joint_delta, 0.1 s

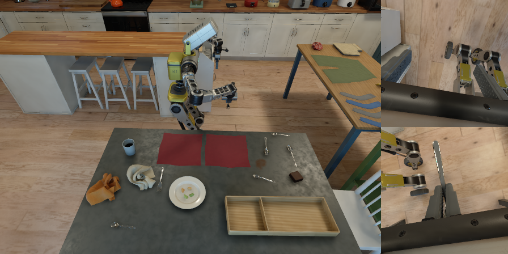R joints 100 78 -108 119 -67 64 -57, 356 -234 184, 0 50 -86, 100 0 0, 7. L joints 121 87 -115 140 96 -93 53, 271 300 214, 0 0 -100, 0 -100 0, 110. Torso joints 403. Base. Camera 190 -1649 1210, -7 73 -68, 100 8 -1

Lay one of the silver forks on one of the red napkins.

R500501500500500500500498 L500500500500500500501500 B506500483
